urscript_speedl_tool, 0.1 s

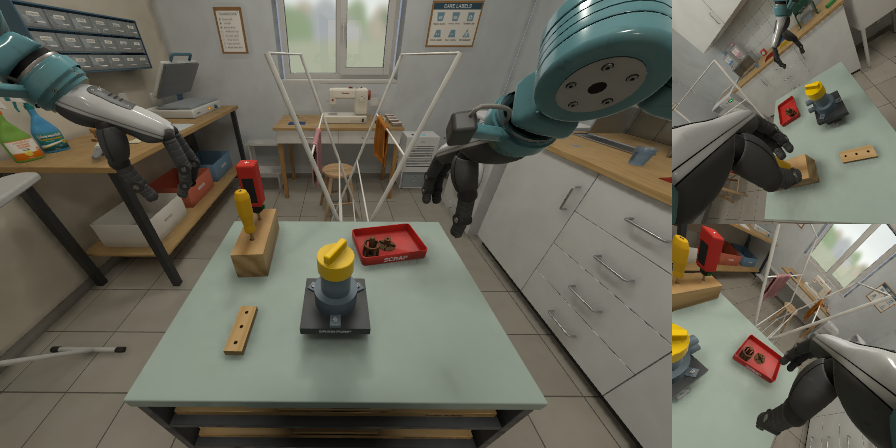R 164 193 312, -1 100 0, -4 0 100, 76, tips 15 1 124, 24 92 125, 6 92 126. L -251 162 320, 0 100 0, -91 0 -42, 25, tips 15 -27 125, 24 -67 125, 6 -66 125. Base. Head 0 35. Camera 1284, 0 57 82, 100 0 0

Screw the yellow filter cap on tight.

speedl(in_tool([-0.107, -0.007, -0.008, -0.04, -0.04, -0.88]), a=5) # right
rq_move(52) # right
set_thumb([0.000, 0.000, 0.000]) # right
set_index([0.000, 0.000, 0.000]) # right
set_middle([0.000, 0.000, 0.000]) # right
speedl(in_tool([0.000, 0.000, 0.000, 0.00, 0.00, 0.00]), a=5) # left
rq_move(189) # left
set_thumb([0.000, 0.000, 0.000]) # left
set_index([0.000, 0.000, 0.000]) # left
set_middle([0.000, 0.000, 0.000]) # left
set_base([0.000, 0.000, 0.00])
set_head([0.00, 0.00])
